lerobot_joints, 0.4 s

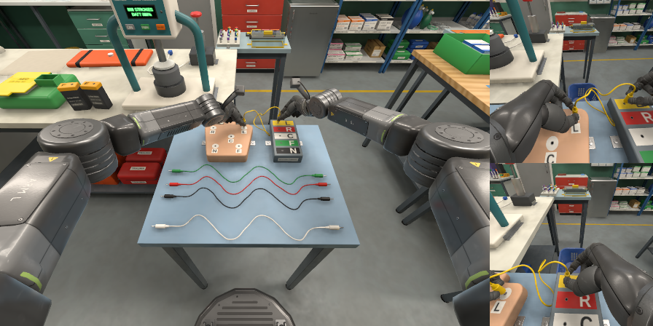R joints 80 26 -96 52 -100 26 -119, 721 -140 74, 17 56 -81, 96 -27 1, 0, tips 16 36 124, 16 57 125, 6 44 64, -10 43 57, -22 42 52. L joints 80 16 -97 59 53 -33 92, 690 8 71, 17 -56 -81, -97 -25 -2, 0, tips 16 -37 124, 16 -59 125, 7 -44 65, -10 -42 57, -21 -41 52. Torso joints 349. Base. Head 0 49. Camera 76 -1 557, 65 0 -76, 0 -100 0
{"right_j1.pos": 80.5, "right_j2.pos": 25.9, "right_j3.pos": -95.9, "right_j4.pos": 52.3, "right_j5.pos": -100.1, "right_j6.pos": 26.2, "right_j7.pos": -118.6, "right_grip.pos": 0, "right_thumb_x.pos": 15.8, "right_thumb_y.pos": 36.0, "right_thumb_z.pos": 123.8, "right_index_x.pos": 16.0, "right_index_y.pos": 57.1, "right_index_z.pos": 124.7, "right_middle_x.pos": 6.1, "right_middle_y.pos": 44.2, "right_middle_z.pos": 64.2, "right_ring_x.pos": -10.3, "right_ring_y.pos": 42.5, "right_ring_z.pos": 57.2, "right_little_x.pos": -21.6, "right_little_y.pos": 41.5, "right_little_z.pos": 51.8, "left_j1.pos": 80.3, "left_j2.pos": 15.9, "left_j3.pos": -97.0, "left_j4.pos": 59.3, "left_j5.pos": 53.5, "left_j6.pos": -32.6, "left_j7.pos": 91.8, "left_grip.pos": 0, "left_thumb_x.pos": 15.6, "left_thumb_y.pos": -37.4, "left_thumb_z.pos": 123.6, "left_index_x.pos": 15.8, "left_index_y.pos": -58.7, "left_index_z.pos": 124.8, "left_middle_x.pos": 6.6, "left_middle_y.pos": -44.2, "left_middle_z.pos": 64.5, "left_ring_x.pos": -9.9, "left_ring_y.pos": -42.4, "left_ring_z.pos": 57.4, "left_little_x.pos": -21.5, "left_little_y.pos": -40.9, "left_little_z.pos": 52.0, "t1.pos": 348.7, "forward.pos": 0.0, "left.pos": 0.0, "turn_left.pos": 0.0, "pan.pos": 0.0, "tilt.pos": 49.1}

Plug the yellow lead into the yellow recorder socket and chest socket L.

{"right_j1.pos": 79.2, "right_j2.pos": 25.3, "right_j3.pos": -95.8, "right_j4.pos": 51.0, "right_j5.pos": -99.6, "right_j6.pos": 25.2, "right_j7.pos": -119.8, "right_grip.pos": 0, "right_thumb_x.pos": 18.8, "right_thumb_y.pos": 63.1, "right_thumb_z.pos": 111.8, "right_index_x.pos": 21.0, "right_index_y.pos": 30.1, "right_index_z.pos": 111.7, "right_middle_x.pos": 6.4, "right_middle_y.pos": 44.7, "right_middle_z.pos": 63.9, "right_ring_x.pos": -10.7, "right_ring_y.pos": 43.0, "right_ring_z.pos": 56.5, "right_little_x.pos": -20.9, "right_little_y.pos": 41.5, "right_little_z.pos": 51.2, "left_j1.pos": 78.9, "left_j2.pos": 15.4, "left_j3.pos": -96.9, "left_j4.pos": 58.1, "left_j5.pos": 52.5, "left_j6.pos": -31.5, "left_j7.pos": 91.9, "left_grip.pos": 0, "left_thumb_x.pos": 17.6, "left_thumb_y.pos": -63.4, "left_thumb_z.pos": 111.6, "left_index_x.pos": 20.8, "left_index_y.pos": -32.7, "left_index_z.pos": 111.8, "left_middle_x.pos": 6.6, "left_middle_y.pos": -44.9, "left_middle_z.pos": 62.7, "left_ring_x.pos": -10.0, "left_ring_y.pos": -42.8, "left_ring_z.pos": 57.2, "left_little_x.pos": -21.4, "left_little_y.pos": -41.0, "left_little_z.pos": 51.8, "t1.pos": 348.5, "forward.pos": 0.0, "left.pos": 0.0, "turn_left.pos": 0.0, "pan.pos": -0.1, "tilt.pos": 49.0}
